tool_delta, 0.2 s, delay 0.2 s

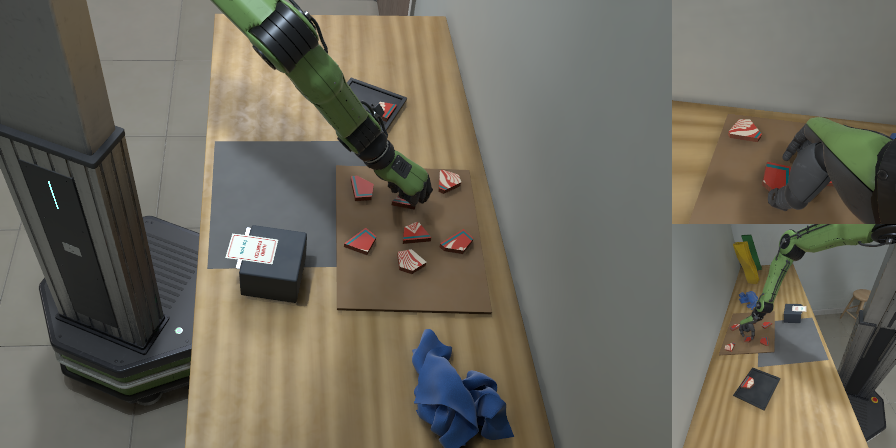R 220 1194 1086, 11 97 23, 90 0 -44, 29, tips 15 17 125, 15 78 125, 6 43 74, -10 40 66. Base. Camera 1231, 4 77 64, 100 -6 0

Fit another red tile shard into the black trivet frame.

R497500512500501500499t500500500i500499500m500500500r500500500 B500500500
